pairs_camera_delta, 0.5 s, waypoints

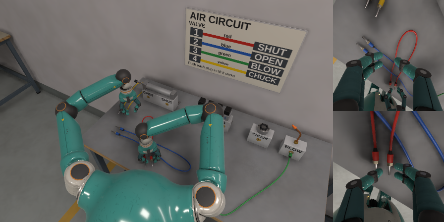R -80 248 1123, 8 69 72, 96 -25 13, 24, tips 0 -21 146, 12 20 147, -12 20 147. L -193 -1 1213, 4 69 73, 97 -19 13, 25, tips 0 21 146, 12 -20 147, -12 -20 147. Base. Camera 1015, -4 -69 -72

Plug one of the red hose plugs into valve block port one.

R: position x=-4 y=+11 z=+10 rotation rx=-0.2 ry=-0.1 rz=+0.0 grip=+1 thumb thumb_x=+0 thumb_y=+0 thumb_z=+0 index index_x=+0 index_y=+0 index_z=+0 middle middle_x=+0 middle_y=+1 middle_z=+0 | L: position x=+1 y=+0 z=+1 rotation rx=-0.1 ry=+0.0 rz=+0.0 grip=+1 thumb thumb_x=+0 thumb_y=+0 thumb_z=+0 index index_x=+0 index_y=+0 index_z=+0 middle middle_x=+0 middle_y=+0 middle_z=+0 | base forward=+0 left=+0 turn_left=+0.0
